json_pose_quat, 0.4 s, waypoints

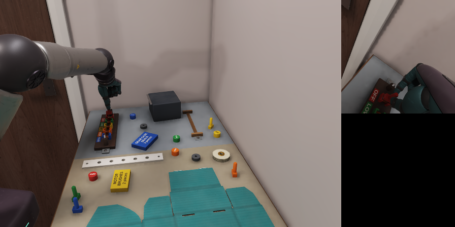R 209 551 74, -1 3 -100, -29 96 3, 0, tips 15 36 124, 16 56 125, 6 45 62, -10 43 56, -22 42 51. Base. Camera 605 -289 483, -16 88 -45, 99 17 -3
{"arm": {"position": [0.209, 0.551, 0.074], "rotation": [0.001, 0.146, -0.989, -0.017], "gripper": 0.000, "thumb": [0.015, 0.036, 0.124], "index": [0.016, 0.056, 0.125], "middle": [0.006, 0.045, 0.062], "ring": [-0.010, 0.043, 0.056], "little": [-0.022, 0.042, 0.051]}, "base": [0.000, 0.000, 0.000]}

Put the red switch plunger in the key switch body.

{"arm": {"position": [0.210, 0.551, 0.071], "rotation": [-0.003, 0.146, -0.989, -0.028], "thumb": [0.016, 0.046, 0.121], "index": [0.018, 0.047, 0.122], "ring": [-0.011, 0.043, 0.056]}}
